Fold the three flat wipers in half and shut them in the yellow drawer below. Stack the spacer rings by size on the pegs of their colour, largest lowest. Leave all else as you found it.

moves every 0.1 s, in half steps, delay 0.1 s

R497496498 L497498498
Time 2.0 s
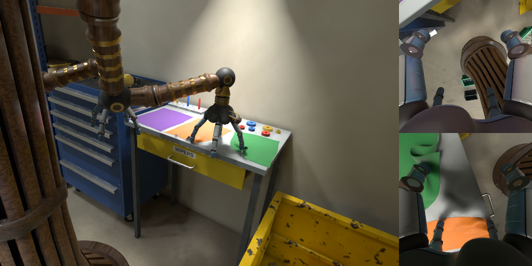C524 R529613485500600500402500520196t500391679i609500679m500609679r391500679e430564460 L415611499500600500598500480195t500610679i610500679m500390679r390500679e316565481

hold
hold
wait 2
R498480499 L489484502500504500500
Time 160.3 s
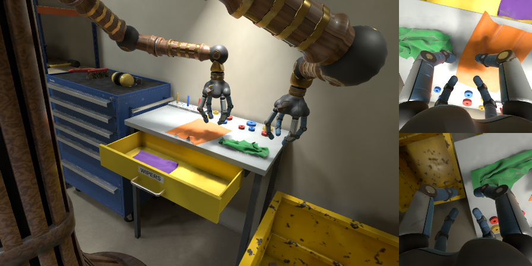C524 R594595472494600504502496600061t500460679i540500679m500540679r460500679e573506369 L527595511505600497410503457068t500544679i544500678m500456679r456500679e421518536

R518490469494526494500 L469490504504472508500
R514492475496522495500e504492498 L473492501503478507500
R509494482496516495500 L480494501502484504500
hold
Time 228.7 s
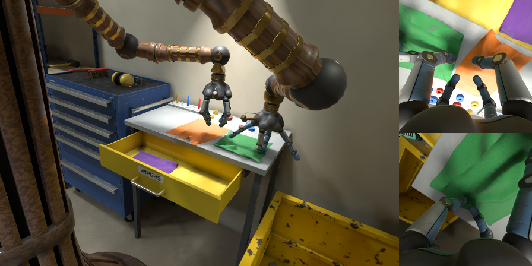C524 R578614478499600501553500585015t500492680i646500658m500527679r354500657e564521376 L527595505504600496419501442050t500535679i542500679m500465679r457500679e422526530

Rt500511493i497500502m500486494r503500503
R499504502t500520485i493500506m500473485r506500505
R499500502t500523481i492500506m500465478r508500506
R497496501t500520484i492500506m500470481r508500506
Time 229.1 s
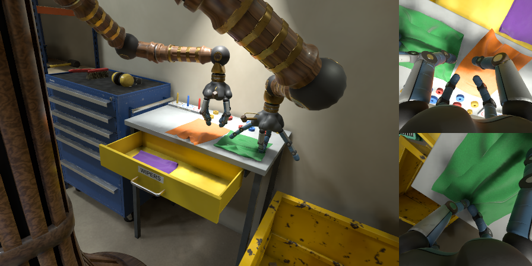C524 R578615478499600501553500585000t500500677i643500660m500520676r357500660e564521376 L527596505504600496419500442050t500535679i542500679m500465679r457500679e422526530

R497498498i492500506r508500506 L497498498
R497500498i492500505r508500505
Ri492500505r508500505
R497500501i492500505r508500505
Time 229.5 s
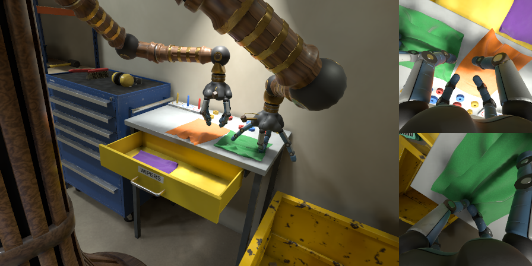C524 R578615478499600501553500585000t500500676i633500668m500519676r367500667e564521376 L527596505504600496419500442050t500535679i542500679m500465679r457500679e422526530

R497502501i492500505r508500504
Ri491500505r508500504
Ri491500504r507500504
Ri493500503
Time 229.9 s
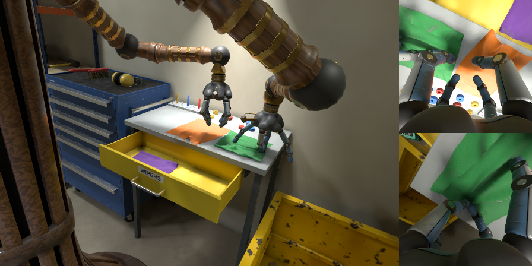C524 R578615478499600501553500585000t500500676i623500674m500519676r377500673e564521376 L527596505504600496419500442050t500535679i542500679m500465679r457500679e422526530

R498502499r504500503
Rr504500502
hold
hold
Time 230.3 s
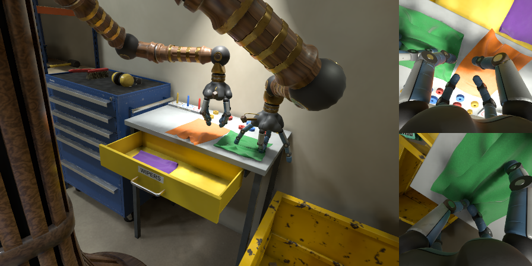C524 R578615478499600501553500585000t500500676i616500676m500519675r382500676e564522376 L527596505504600496419500442050t500535679i542500679m500465679r457500679e422526530

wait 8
R498500499
hold
hold
R498502499
hold
hold
R498494499
R498490499
R498484499
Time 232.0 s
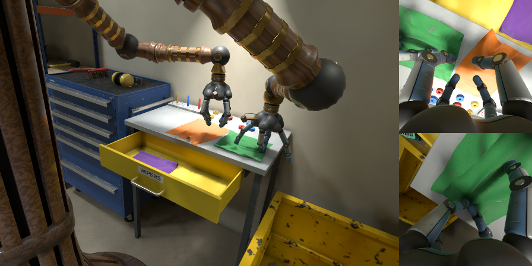C524 R578615478499600501553500585000t500500676i616500677m500519675r384500677e564521376 L527596505504600496419500442050t500535679i542500679m500465679r457500679e422526530

R497476498
R497472498
R497474501
R497480501
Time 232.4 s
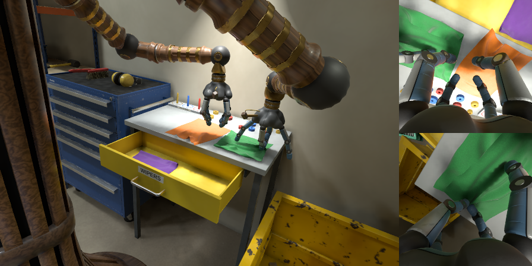C524 R578610478499600501553500585000t500500676i616500677m500519675r384500677e565520375 L527596505504600496419500442050t500535679i542500679m500465679r457500679e422526530

R497486501
R498492499
hold
hold
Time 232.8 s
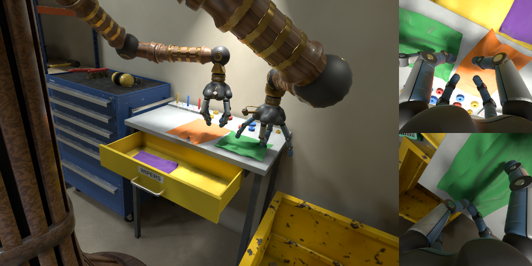C524 R578607478499600501553500585000t500500676i616500677m500519675r384500677e565519375 L527596505504600496419500442050t500535679i542500679m500465679r457500679e422526530

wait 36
Ri495500502r504500501
Ri492500503r507500502
Ri485500505r515500505
Ri485500505r515500505
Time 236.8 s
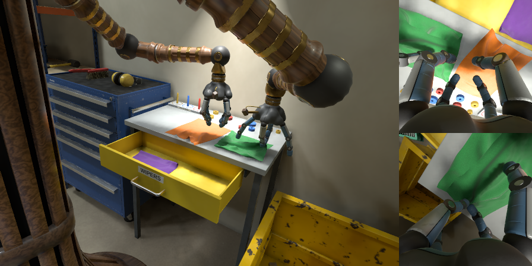C524 R578607478499600501553500585000t500500677i612500678m500519675r388500678e565519375 L527596505504600496419500442050t500535679i542500679m500465679r457500679e422526530

Ri485500504r515500504
Ri485500504r515500504
Ri484500503r516500503
Ri484500502r516500502
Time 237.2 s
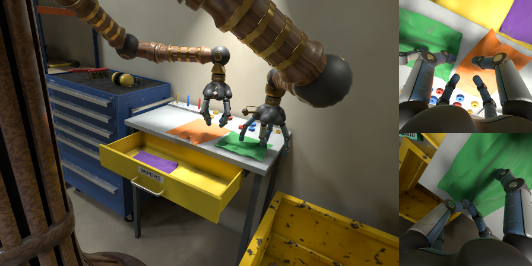C524 R578607478499600501553500585000t500500677i594500684m500519675r406500683e565519375 L527596505504600496419500442050t500535679i542500679m500465679r457500679e422526530

Ri484500502r516500502
Ri484500501r516500501
Ri484500500r516500500
Ri484500500r516500500
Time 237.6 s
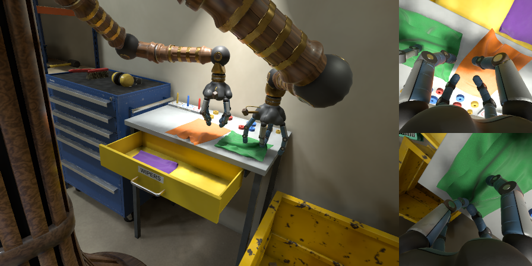C524 R578607478499600501553500585000t500498678i574500686m500517675r426500686e565519375 L527596505504600496419500442050t500535679i542500679m500465679r457500679e422526530

Ri485500499r515500499
Ri485500498r515500498
Ri485500498r515500498
Ri485500497r515500497
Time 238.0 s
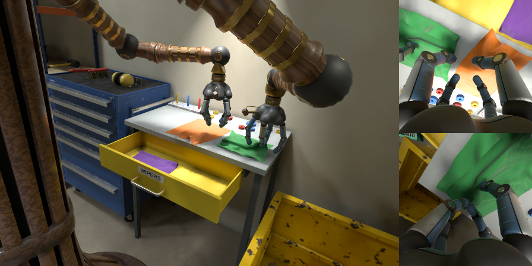C524 R578607478499600501553500585000t500498678i555500685m500517675r445500685e565519375 L527596505504600496419500442050t500535679i542500679m500465679r457500679e422526530

Ri488500497r512500497
Rr508500497
Ri495500497r506500497
Ri496500497r504500497 Lt500498500i525500506m500502500r475500505
